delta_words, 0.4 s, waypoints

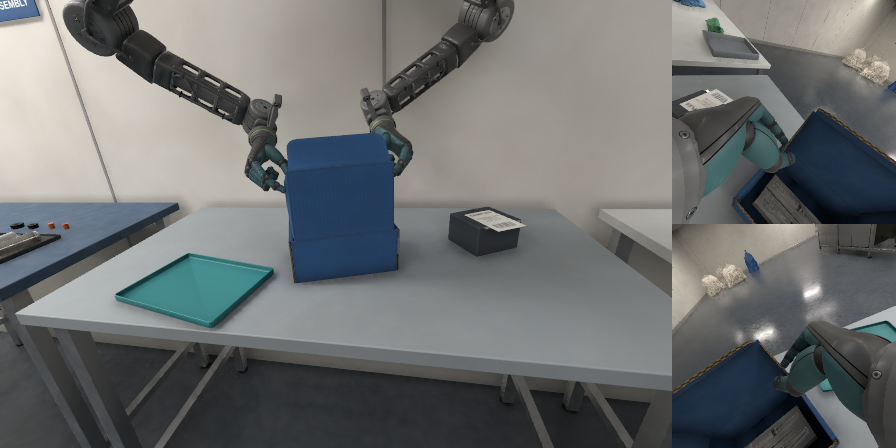R -113 160 637, 68 62 -40, -60 15 -79, 7, tips 15 32 124, 15 64 126, 7 44 66, -10 42 59. L 93 160 681, -49 63 -61, -84 -15 52, 6, tips 16 -33 124, 16 -63 125, 7 -44 66, -10 -42 59. Base. Camera 366, -2 37 93, 100 6 0

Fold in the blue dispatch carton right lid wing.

R right 7 away 6 tipaway 1 cw 1 tipleft 1 close 2t500500500i500497499m500499504r500499506 L left 11 up 1 near 2 tipaway 1 ccw 1 open 1t500501500i500499500m500501506r500501506
